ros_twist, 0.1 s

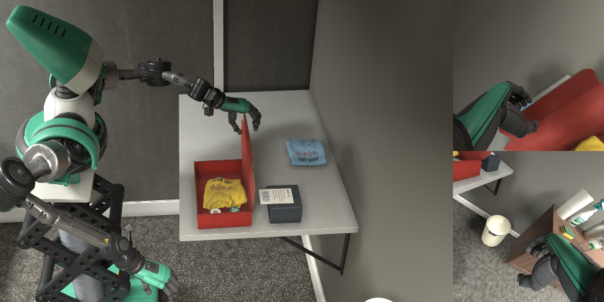R 286 -458 89, 0 0 -100, 100 -10 0, 50, tips 15 14 125, 21 79 125, 4 79 125, -13 80 121, -28 82 109. L 594 35 289, 30 0 -95, -95 2 -30, 38, tips 15 -20 125, 21 -73 126, 4 -73 125, -13 -74 122, -28 -76 110. Base. Camera 376 -1496 1381, 8 79 -61, 100 -10 0

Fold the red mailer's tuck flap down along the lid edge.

right_twist: {linear: {x: 0.000, y: 0.000, z: 0.000}, angular: {x: 0.00, y: 0.00, z: 0.00}}
right_gripper: {position: 0.050}
right_thumb: {thumb_x: 0.000, thumb_y: 0.000, thumb_z: 0.000}
right_index: {index_x: 0.000, index_y: 0.000, index_z: 0.000}
right_middle: {middle_x: 0.000, middle_y: 0.000, middle_z: 0.000}
right_ring: {ring_x: 0.000, ring_y: 0.000, ring_z: 0.000}
right_little: {little_x: 0.000, little_y: 0.000, little_z: 0.000}
left_twist: {linear: {x: 0.000, y: 0.000, z: 0.000}, angular: {x: 0.00, y: 0.00, z: 0.00}}
left_gripper: {position: 0.027}
left_thumb: {thumb_x: 0.001, thumb_y: -0.013, thumb_z: 0.000}
left_index: {index_x: 0.000, index_y: 0.014, index_z: 0.000}
left_middle: {middle_x: 0.000, middle_y: 0.013, middle_z: 0.000}
left_ring: {ring_x: 0.000, ring_y: 0.012, ring_z: 0.000}
left_little: {little_x: 0.000, little_y: 0.000, little_z: 0.000}
cmd_vel: {linear: {x: 0.000, y: 0.000}, angular: {z: 0.00}}
